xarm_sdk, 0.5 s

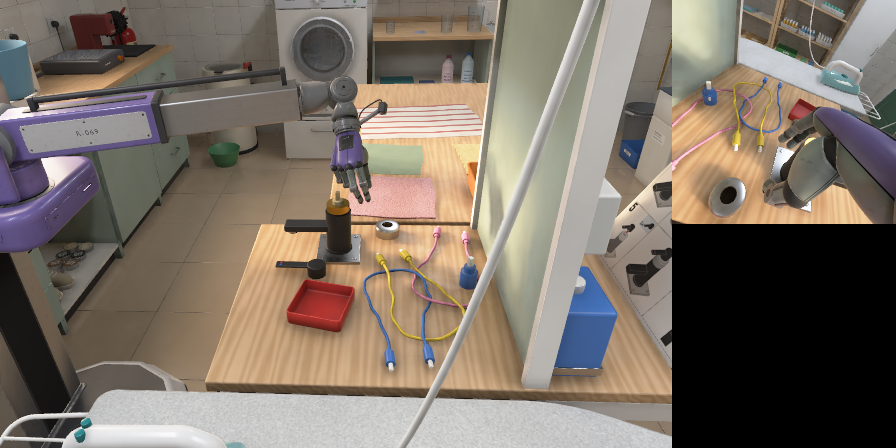R 847 53 138, 29 -3 -96, -15 -99 -1, 53, tips 15 14 122, 24 82 123, 6 83 123, -8 31 78, -18 32 70. Base. Camera 847 -997 670, -6 86 -51, 100 5 -3
arm.set_servo_cartesian([847.0, 52.6, 138.4, -179.3, -17.1, -9.0])
arm.set_gripper_position(488)
arm.move_thumb(15.1, 13.9, 122.0)
arm.move_index(23.5, 82.2, 123.1)
arm.move_middle(6.2, 82.6, 122.8)
arm.move_ring(-8.5, 31.2, 77.6)
arm.move_little(-18.0, 31.8, 69.7)
base.move(0.0, 0.0, 0.0)

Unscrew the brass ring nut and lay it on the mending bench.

arm.set_servo_cartesian([788.4, 13.8, 186.0, -179.9, -1.2, -13.9])
arm.set_gripper_position(547)
arm.move_thumb(15.3, 10.3, 121.7)
arm.move_index(23.6, 85.5, 122.5)
arm.move_middle(6.0, 85.0, 122.9)
arm.move_ring(-8.5, 31.0, 77.6)
arm.move_little(-18.0, 32.9, 71.0)
base.move(-0.1, 0.0, 0.0)
